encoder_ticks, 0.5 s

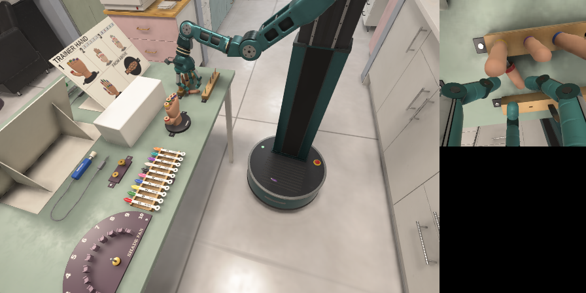R joints 83 42 66 29 -88 131, 189 -518 916, -5 11 -99, -87 48 10, 40, tips 0 -28 152, 25 14 153, -25 14 153. Torso joints 705. Base. Camera 922 9 1556, -54 -30 -79, -41 91 -7
2995,2521,2797,2380,1042,3544,40,0,-28,152,25,14,153,-25,14,153,705,0,0,2048

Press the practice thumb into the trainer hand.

2995,2516,2765,2380,1074,3525,41,0,-29,153,24,14,153,-25,14,153,705,0,0,2048
